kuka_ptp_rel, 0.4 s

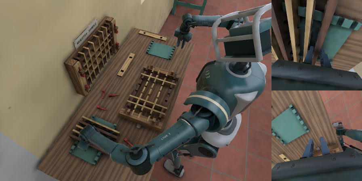R joints 79 70 -79 109 -93 93 -50, 420 -340 172, 0 0 -100, -100 1 0, 22. L joints 73 73 -97 73 -92 52 14, 483 555 37, 26 6 -96, -23 97 0, 22. Torso joints 412. Base. Camera 59 678 1039, 35 -47 -81, -79 -61 1

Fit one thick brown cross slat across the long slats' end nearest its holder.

L: PTP_REL {A1 0.01, A2 0.04, A3 0.00, A4 0.06, A5 -0.03, A6 0.00, A7 0.03}
L: GRIP(0.2)
